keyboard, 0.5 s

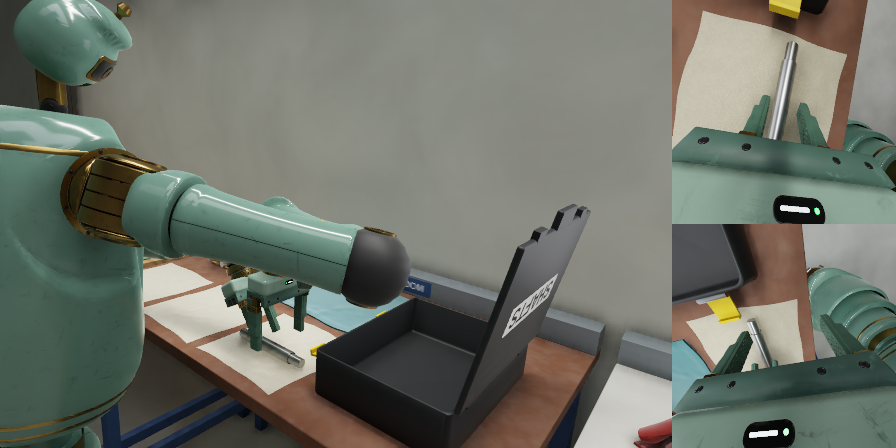R -88 399 766, -1 100 0, -65 -1 -76, 95. L -129 460 896, 42 83 -36, -65 0 -76, 39. Base. Camera 509, 1 24 97, 100 -4 0

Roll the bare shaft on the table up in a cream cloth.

R> a8 f26 w5 x29 L> a39 w2 i9 j11 x3
